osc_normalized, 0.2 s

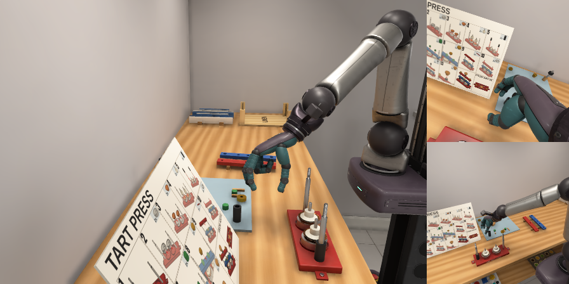R 474 353 142, 2 38 -93, 100 -4 1, 49, tips 15 15 124, 24 78 125, 6 79 125, -10 40 66, -22 39 60. Base. Camera 540 1051 488, 8 -94 -32, -100 -9 0

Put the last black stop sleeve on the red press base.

[0.160, -0.129, -0.106, 0.004, 0.008, -0.206, -0.02, 0.000, 0.000, 0.000, 0.000, 0.000, 0.000, 0.000, 0.000, 0.000, 0.000, 0.000, 0.000, 0.000, 0.000, 0.000, 0.000, 0.000, 0.000]
